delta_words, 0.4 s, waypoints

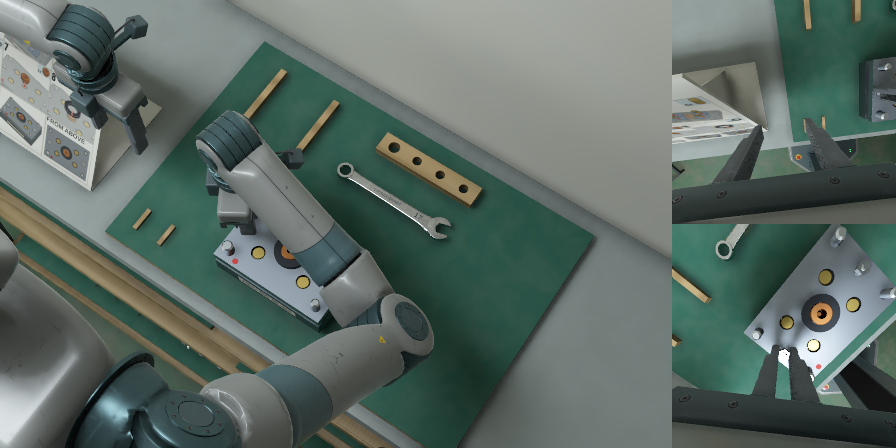R -177 1576 700, 1 100 0, -4 0 -100, 16. L -368 1484 810, -1 100 0, 82 0 -57, 68. Base. Camera 1658, -2 92 40, 100 3 0

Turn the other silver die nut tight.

R left 1 up 1 away 1 tipaway 0 open 12 L right 0 tipaway 0 B500500500
